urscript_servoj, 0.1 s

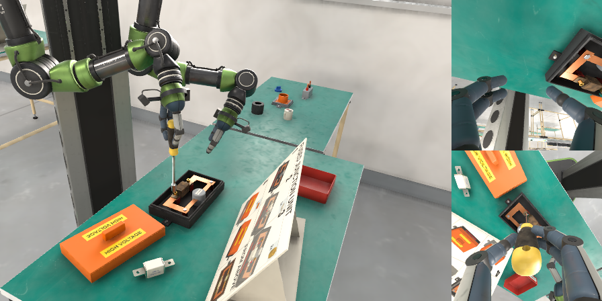R joints -61 4 108 -35 -92 -125, 341 126 231, -1 -1 -100, -100 2 1, 22, tips 0 -21 145, 12 16 146, -12 20 145. L joints 56 -20 107 40 -109 100, 216 311 103, -26 -31 -91, 78 -63 0, 60, tips 0 39 137, 12 -38 139, -12 -38 139. Torso joints 838. Base. Camera 1154 -188 685, -75 44 -49, 48 87 6
servoj([-1.0698, 0.0778, 1.8857, -0.6063, -1.5978, -2.1814]) # right
rq_move(211) # right
set_thumb([0.000, -0.021, 0.145]) # right
set_index([0.012, 0.016, 0.146]) # right
set_middle([-0.012, 0.020, 0.145]) # right
servoj([0.9753, -0.3497, 1.8632, 0.7025, -1.8990, 1.7396]) # left
rq_move(134) # left
set_thumb([0.000, 0.039, 0.137]) # left
set_index([0.012, -0.038, 0.139]) # left
set_middle([-0.012, -0.038, 0.139]) # left
set_torso([0.838])
set_base([0.000, 0.000, 0.0000])

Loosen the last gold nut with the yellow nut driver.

servoj([-1.0947, 0.1789, 1.7539, -0.7569, -1.9219, -1.7382]) # right
rq_move(240) # right
set_thumb([0.000, 0.005, 0.134]) # right
set_index([0.012, -0.006, 0.136]) # right
set_middle([-0.012, -0.005, 0.134]) # right
rq_move(135) # left
set_base([0.000, 0.000, 0.0004])
